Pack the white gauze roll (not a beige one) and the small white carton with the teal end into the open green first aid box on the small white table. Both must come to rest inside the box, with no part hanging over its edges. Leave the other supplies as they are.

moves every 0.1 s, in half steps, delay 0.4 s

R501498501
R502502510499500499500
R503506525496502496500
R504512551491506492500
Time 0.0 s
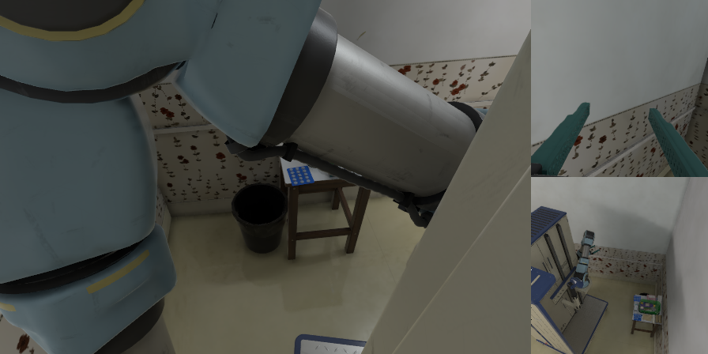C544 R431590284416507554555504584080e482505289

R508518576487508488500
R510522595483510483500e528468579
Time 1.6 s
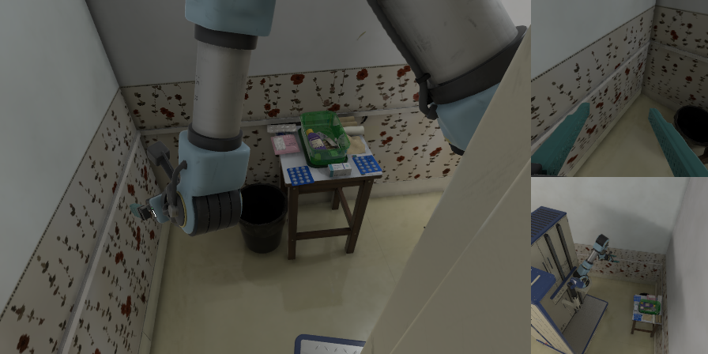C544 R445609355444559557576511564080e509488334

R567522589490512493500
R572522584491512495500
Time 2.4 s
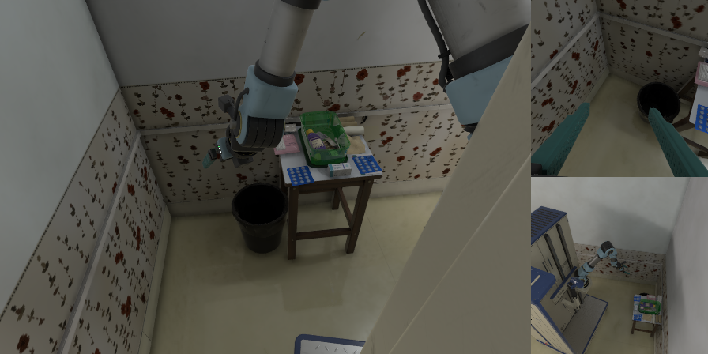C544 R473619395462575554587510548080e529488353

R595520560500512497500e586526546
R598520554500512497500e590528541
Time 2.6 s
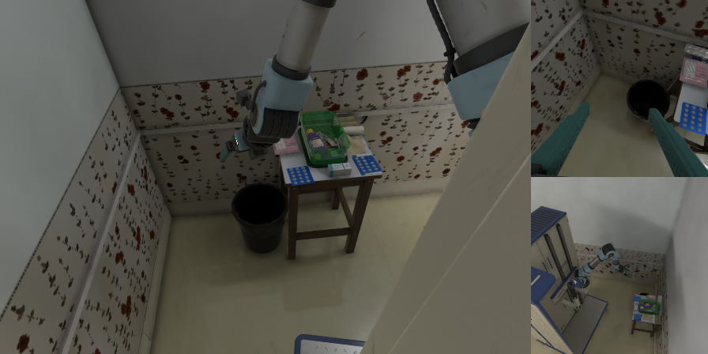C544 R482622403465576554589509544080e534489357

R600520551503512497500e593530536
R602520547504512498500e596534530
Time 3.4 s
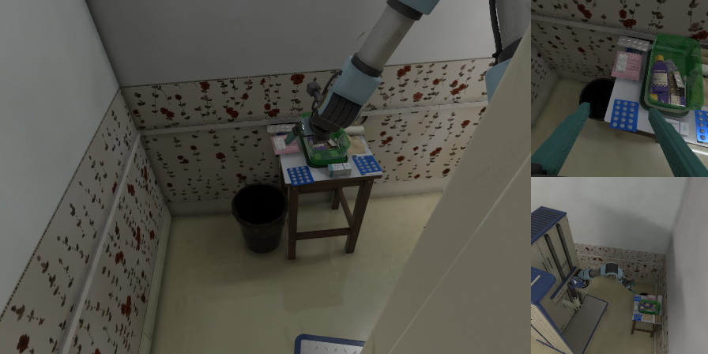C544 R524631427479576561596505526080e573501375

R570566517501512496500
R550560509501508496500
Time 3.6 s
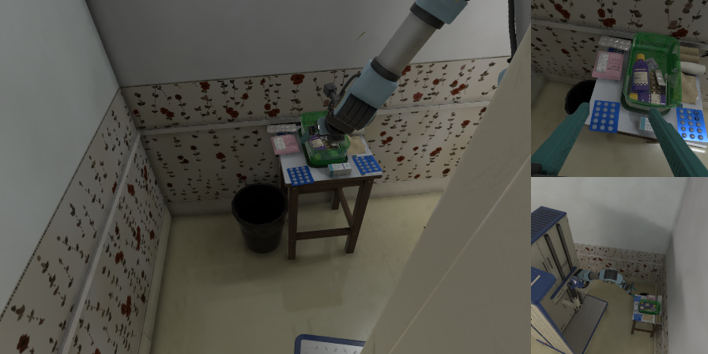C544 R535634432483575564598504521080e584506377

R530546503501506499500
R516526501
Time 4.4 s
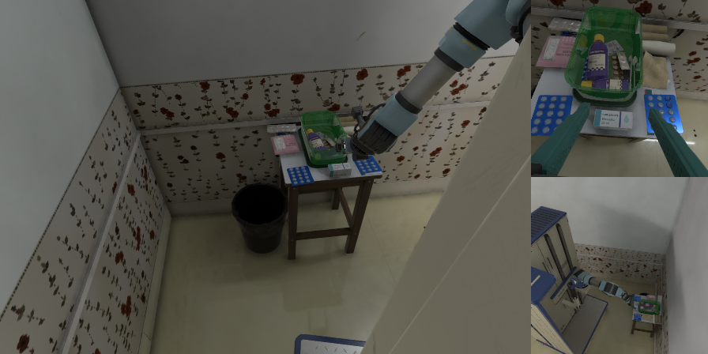C544 R556652437492574567599500511080e602526382

R500496500
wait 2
R500500500
R499512501e506518506
R494528503e513540510
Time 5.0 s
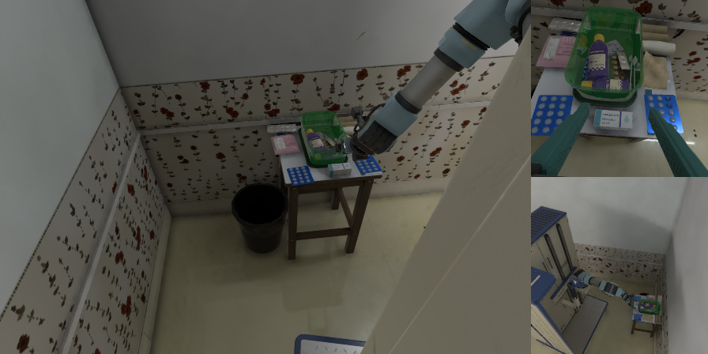C544 R556652437492574567599500511080e602526382

R493546504e522564512
R492554503499500499500e533578509
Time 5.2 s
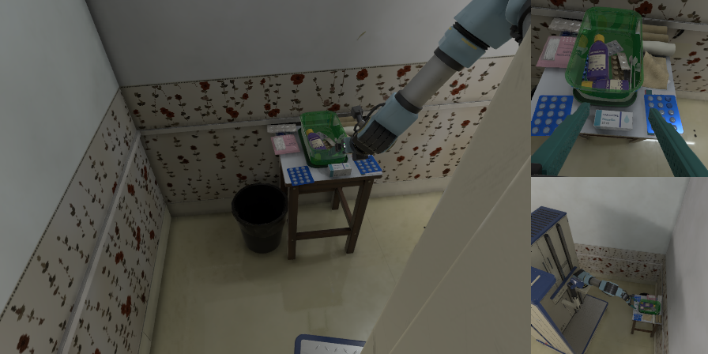C544 R556652437492574567599500511080e602526382

R494546503e540576502
R497536500500500500497e537566496
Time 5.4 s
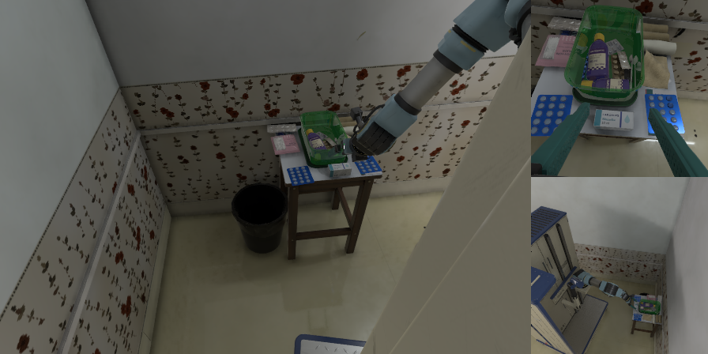C544 R555654438492574567599500511080e602527382

R500528500e535560492
R499524499501500501497e534552491
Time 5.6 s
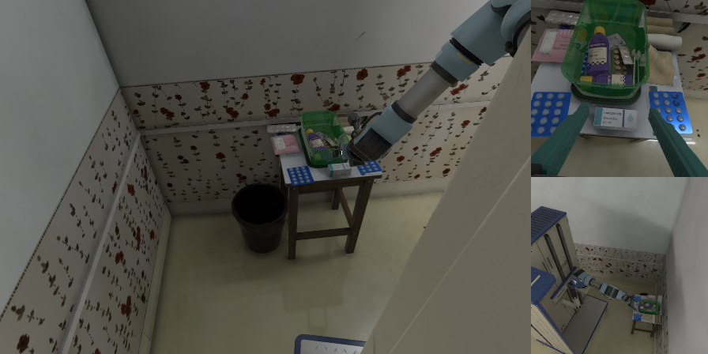C544 R554661438493575566599500511080e606538384

R500514500e520534494
R500504500500500500497e508512497
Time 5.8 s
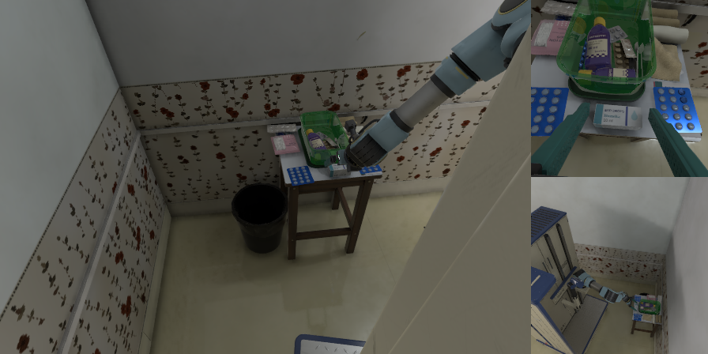C544 R554664438493575566599500510079e608542384

hold
R500498500500500500497
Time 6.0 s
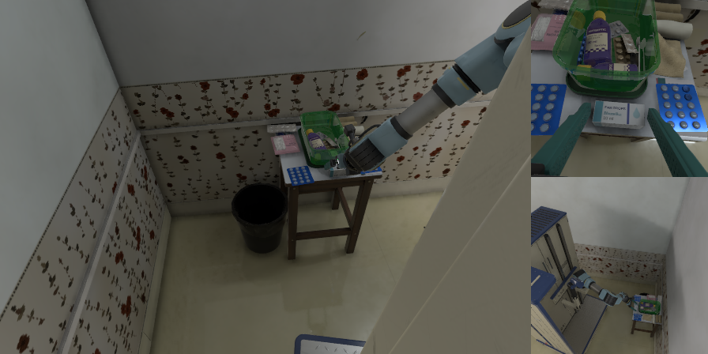C544 R554668438493574566599500510074e614551383

hold
hold
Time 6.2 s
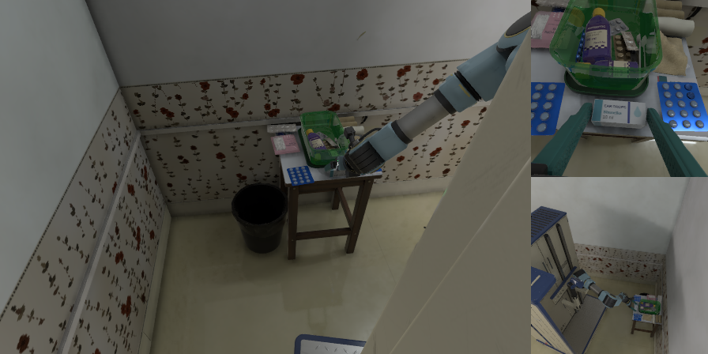C544 R554669438493574567599500510071e614552383

hold
hold
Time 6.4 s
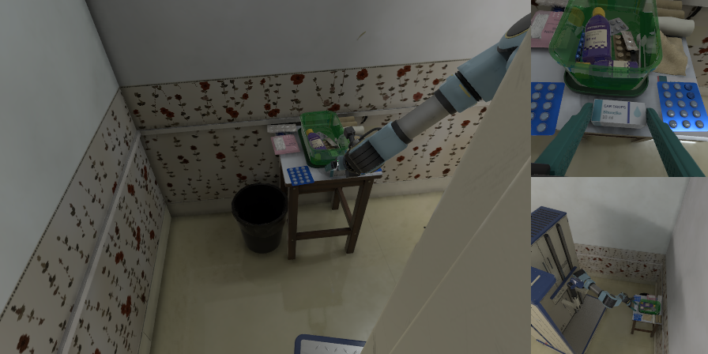C544 R554669439493574566599500510070e615553382

R500484497
R500466497
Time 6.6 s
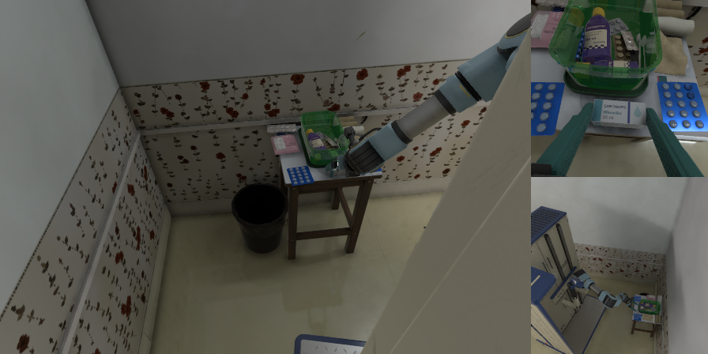C544 R554669439493574566599500510069e615553382

R500444500
R500426503e502430486
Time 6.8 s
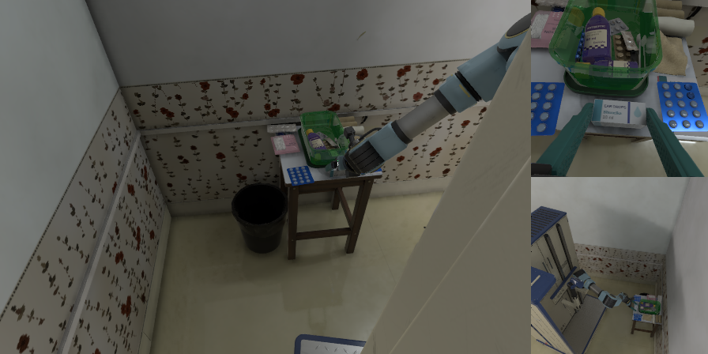C544 R554669439493574566599500510069e615553382

R500410506e499416480
R498406517e488410481
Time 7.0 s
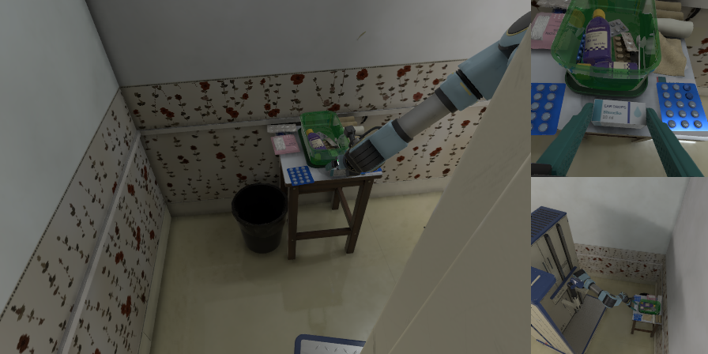C544 R554665438493574566599500510069e615549382

R491436550e470440497
R482474583e458478515
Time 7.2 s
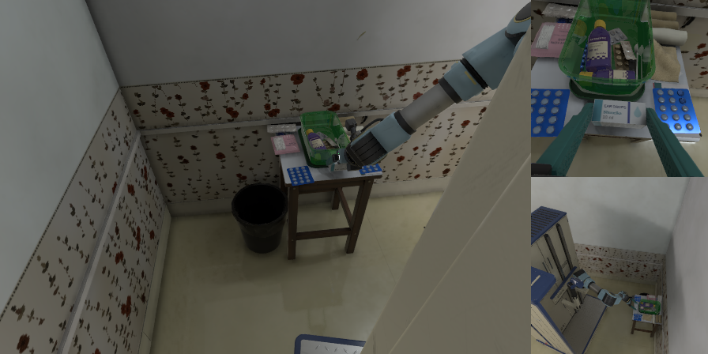C544 R554660438493574566599500510069e615546382

R480496600e451504525
R480500602e448514528
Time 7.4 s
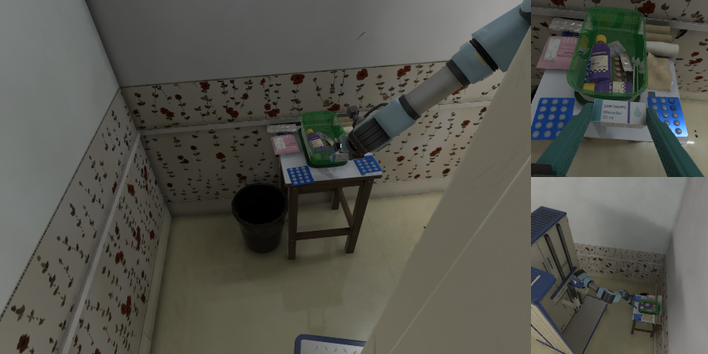C544 R554647440493574566599500510069e614532378

R480500600
R481500601
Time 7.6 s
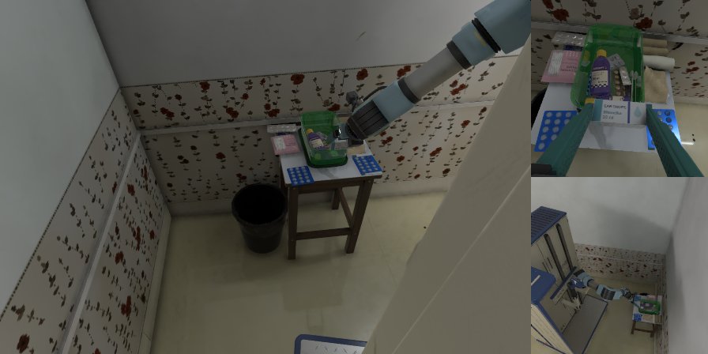C544 R552645446493574566599500510069e612530379

R480502602
R480504600
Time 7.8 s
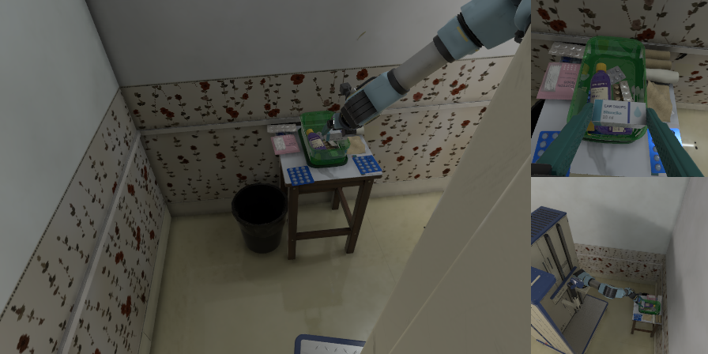C544 R550645460493575566599500510069e604531383

R481510590e431534526
R486514578e437540523
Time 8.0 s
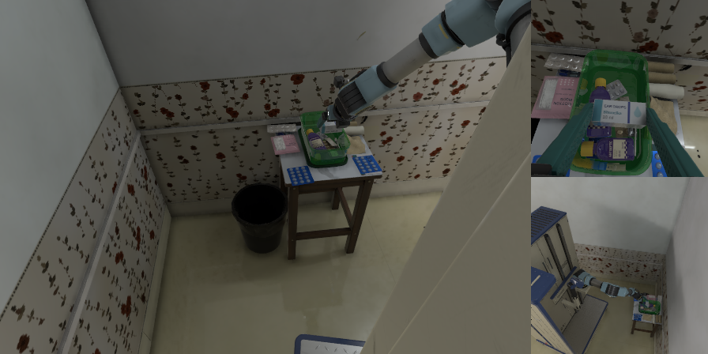C544 R548645468493575566599500511069e600531384

R490516557e452536515
R494512536
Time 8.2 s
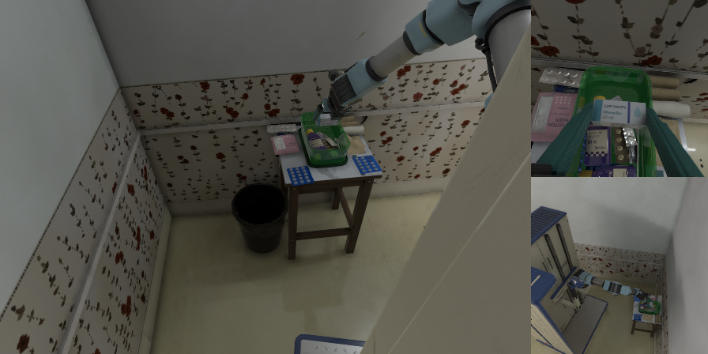C544 R545646482493575566599500511069e588535389

R499506516
hold
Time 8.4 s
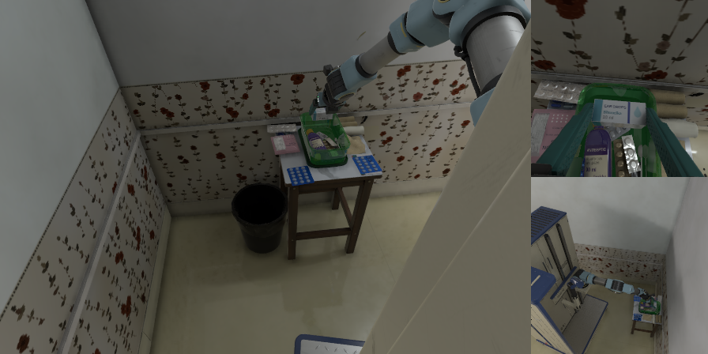C544 R543647491493575566599500511069e581539391

hold
hold
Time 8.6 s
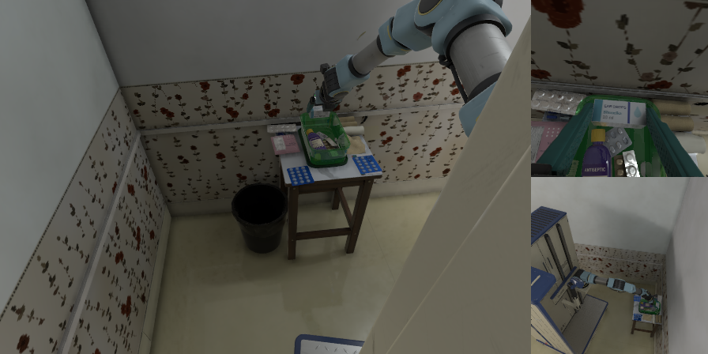C544 R543648495493575566599500511069e579541392

R500498500
R500506500
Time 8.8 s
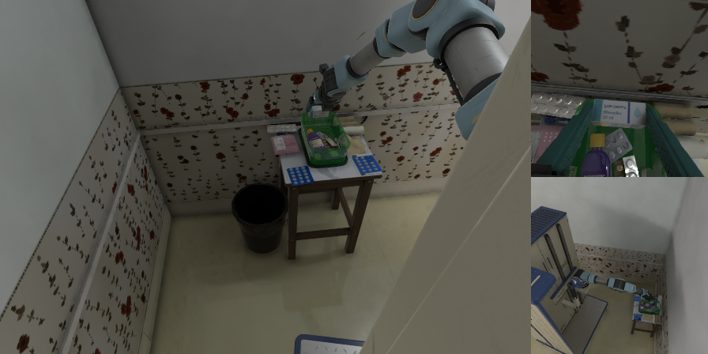C544 R542649496493574566599500511069e577542393

R501518499
R503534497
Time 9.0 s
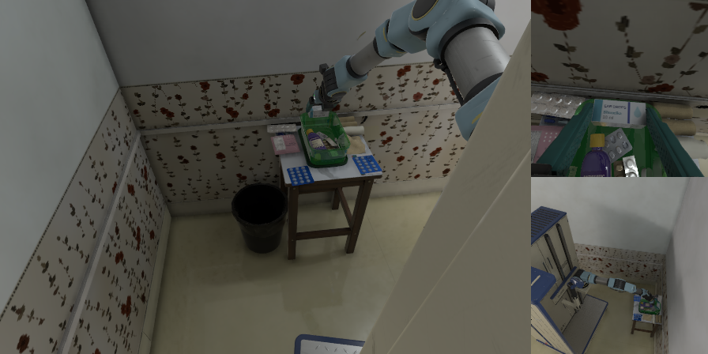C544 R542649496493574566599500511069e577542393

R504552496
R503558494
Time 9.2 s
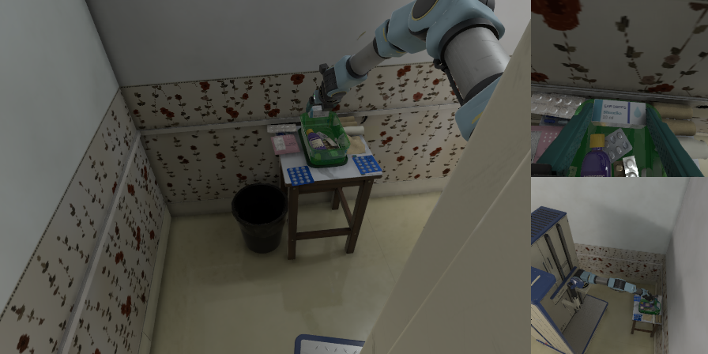C544 R542649496493574567599500511069e577542393

R500548497
R500534500
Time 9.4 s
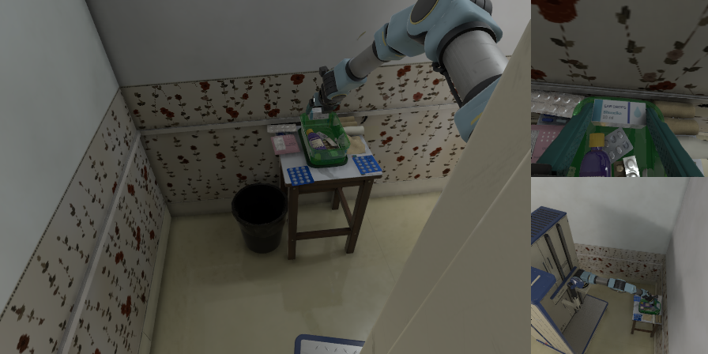C544 R543652496493574566599500510069e577544393

R499526499
R500516500
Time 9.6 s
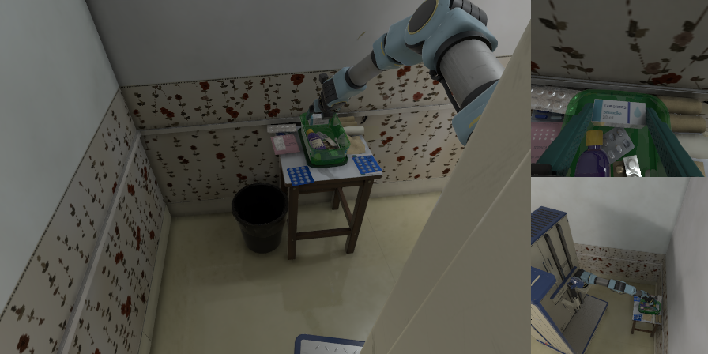C544 R543659495493575566599500510069e577549394

hold
hold
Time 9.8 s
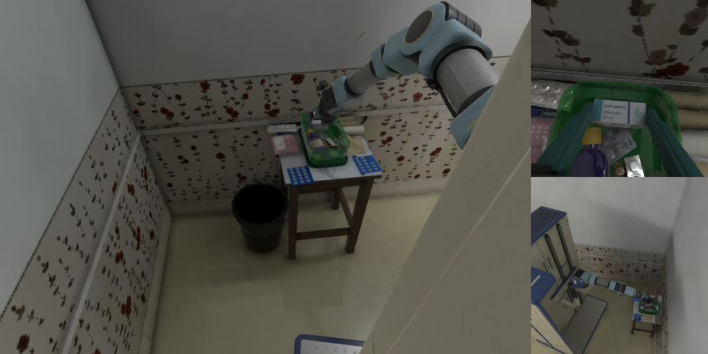C544 R543664495493575566599500510069e577554394

hold
R500502497500500500506
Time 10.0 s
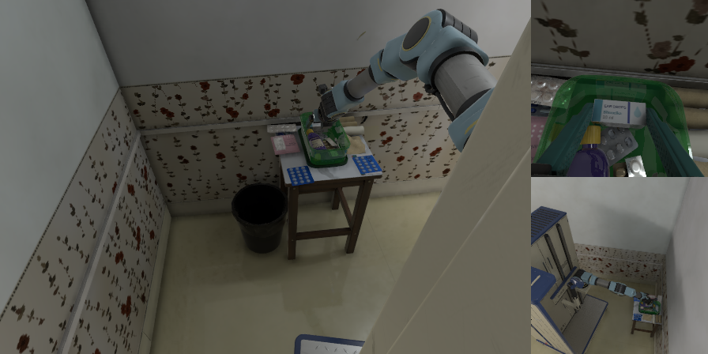C544 R543666495493574567599500510070e577557394

hold
R500502497
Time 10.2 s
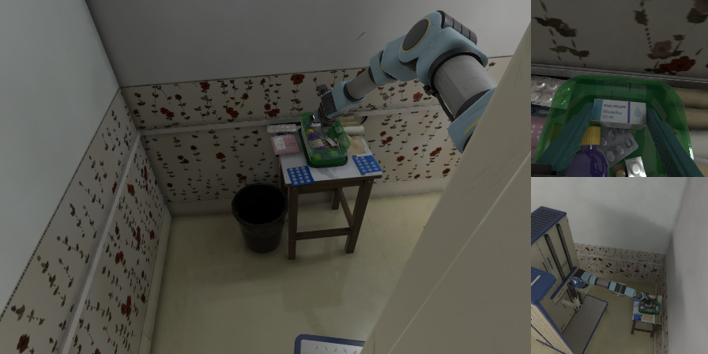C544 R543666496493574567599500510070e577557394

hold
hold
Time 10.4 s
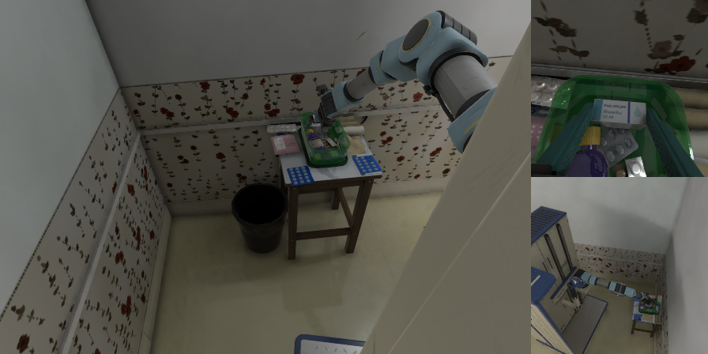C544 R543666496493574567599500510071e577558394

hold
hold
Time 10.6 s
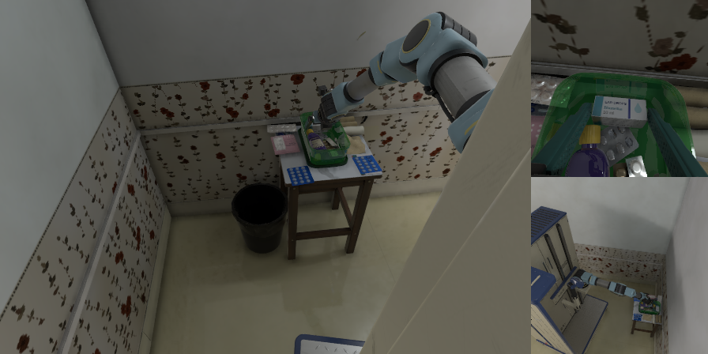C544 R543667495493574567599500510076e577558394

hold
R500496500
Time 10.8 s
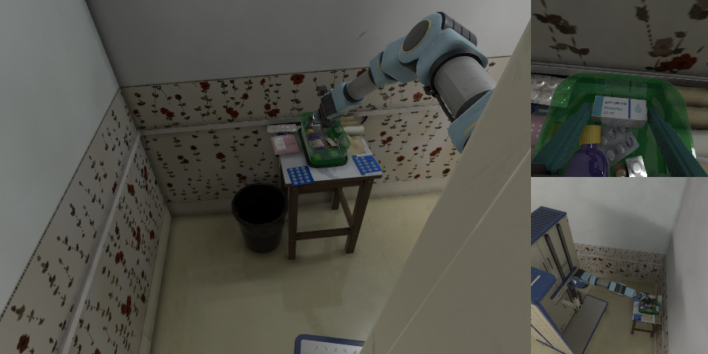C544 R543667495493574567599500510076e577558394

R500484500e506488497
R500466500e508474497
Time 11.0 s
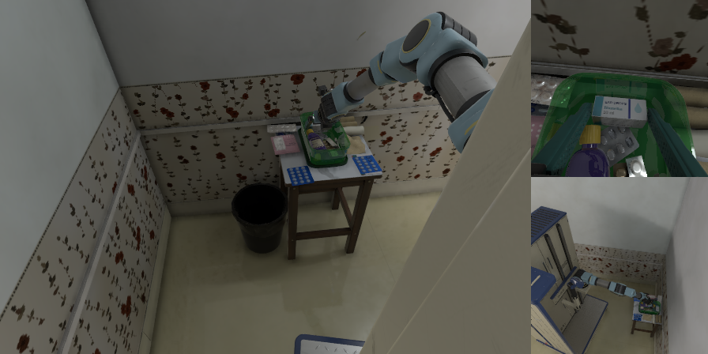C544 R543667495493574567599500510076e577558394

R501442499500506500500e504452496
R501424499500514503463
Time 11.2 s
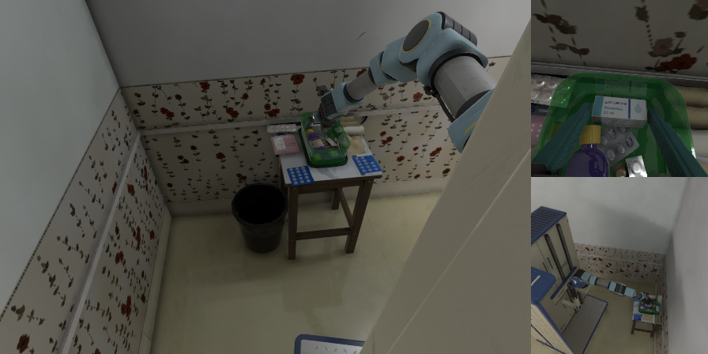C544 R543667495493574567599500510076e577558394

R507420498500524506500
R514428497500532506500
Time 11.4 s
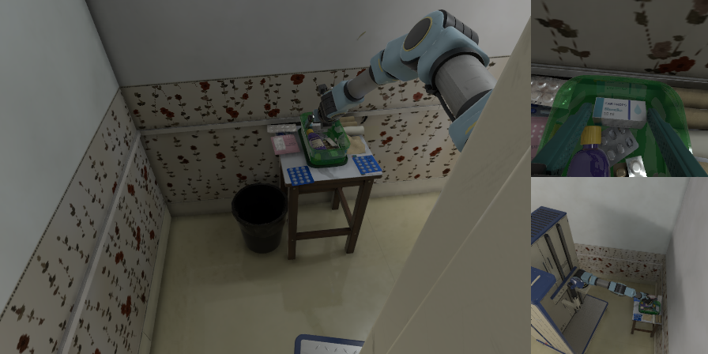C544 R543663495493574567599500510076e578555394

R521456495500534506500
R531484494500536506500
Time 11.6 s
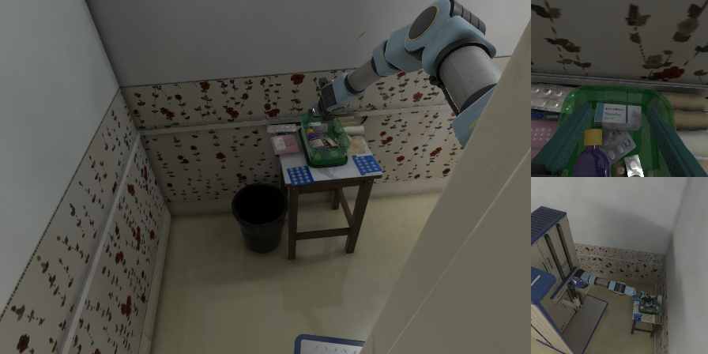C544 R543656495496574567600501506076e578549394

R537498493500536506500
R535498495500536506500
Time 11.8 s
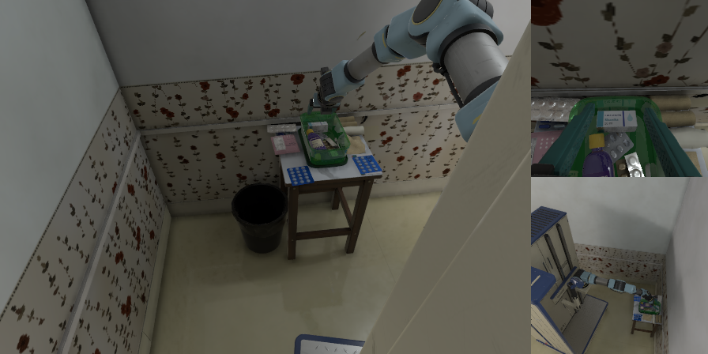C544 R544649495500574567600503497062e578545393

R535498492499536507500e501508501
R535498492502536507500e504510501
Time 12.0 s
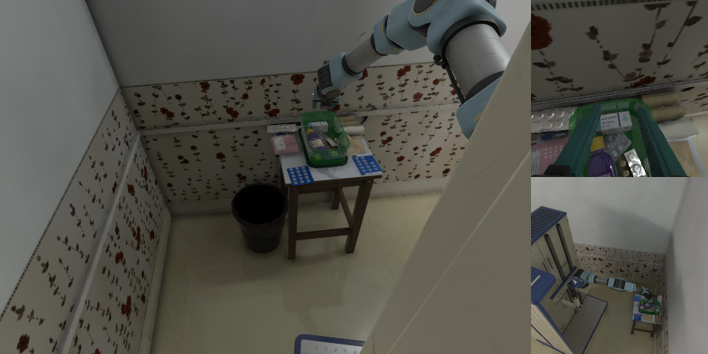C544 R548646495509574566598506481040e576541392

R537500491500536506500
R534500491500536506500
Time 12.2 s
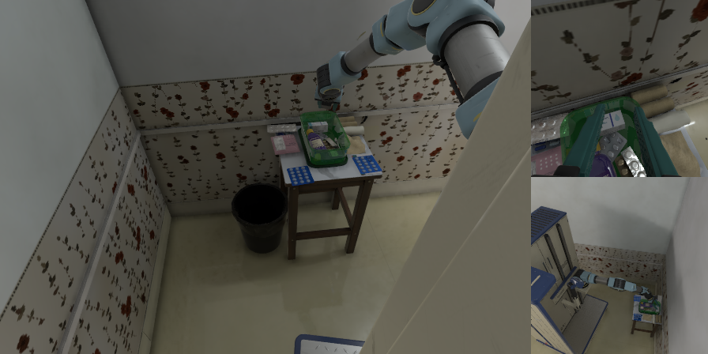C544 R551646494514574565595507471039e576541393

R535500492500536506500
R535500492500536506500
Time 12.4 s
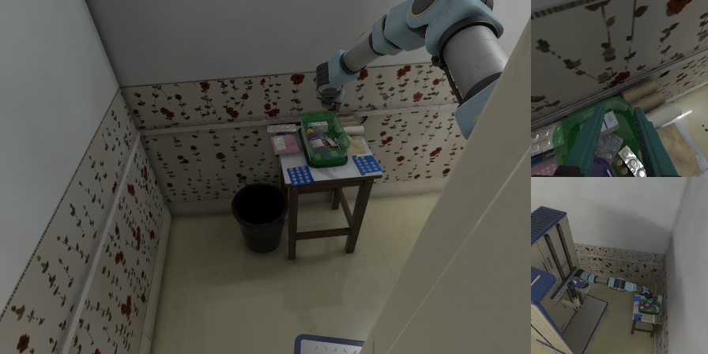C544 R556646493522575562589511455039e576542393

R534498491502536507500
R531498491502536507500
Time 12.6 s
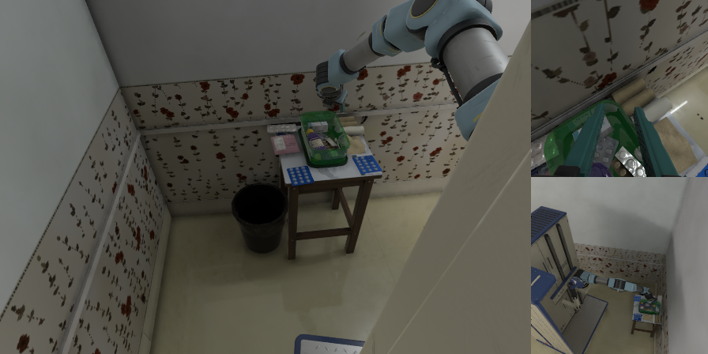C544 R558646493527576560584512447039e576543393

R531504491500536506500e503526503
R531508491500536506500e503530503
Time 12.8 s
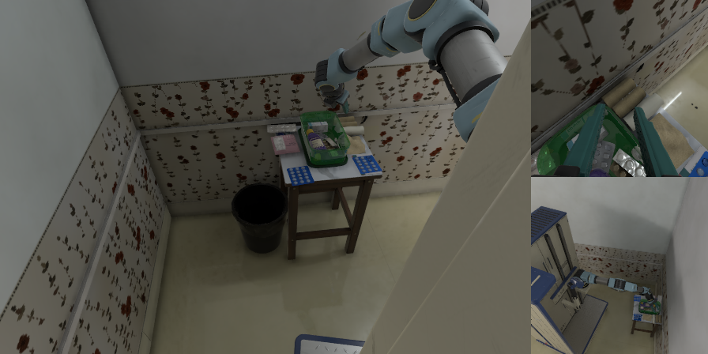C544 R562646492533576556575514436039e575544393

R531518491500534506500
R524526492500534506500
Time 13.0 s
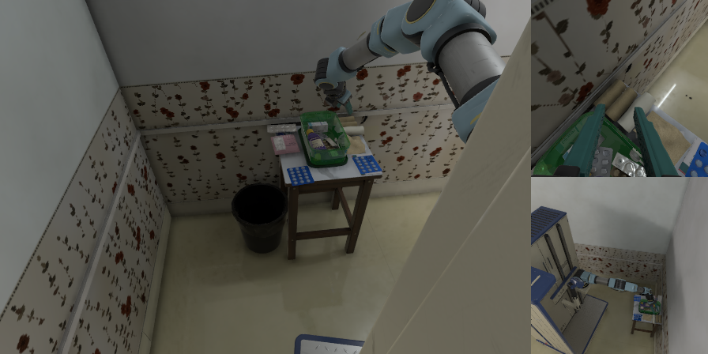C544 R566646491538577551565517426039e575545393

R520530491500532506500
R515528493500530506500
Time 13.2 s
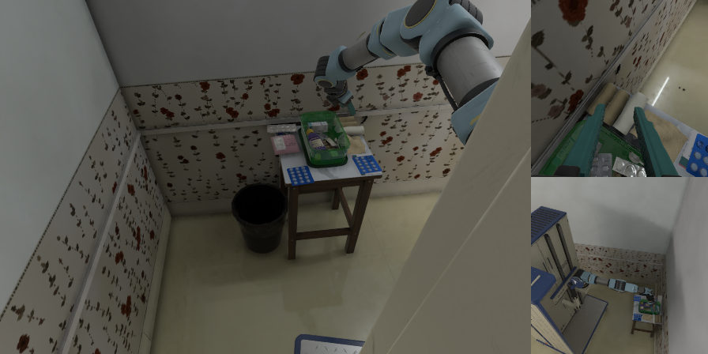C544 R569647490543578545554518418039e575547394

R511522494502522504500
R507514496500514503500
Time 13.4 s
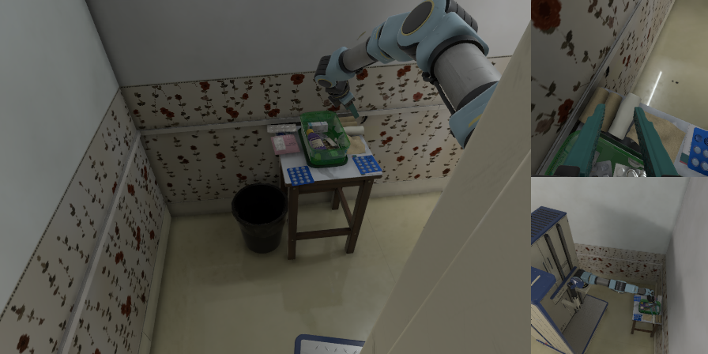C544 R573651489547579538540519410039e574553394

R504504498
R501502499500502500500
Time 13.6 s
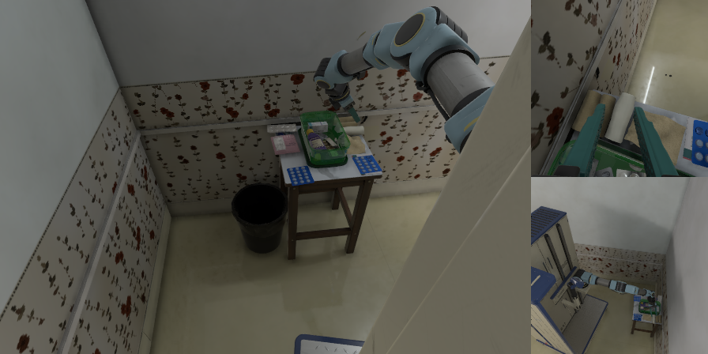C544 R575653489549580534532520407039e573556395

hold
R500498500
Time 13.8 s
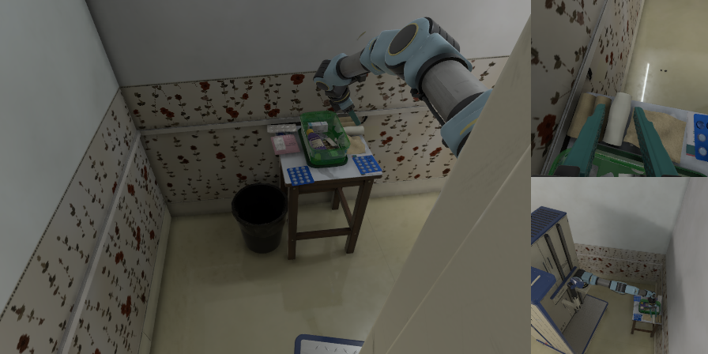C544 R576656488550581530524521405039e571560395

hold
R500500500
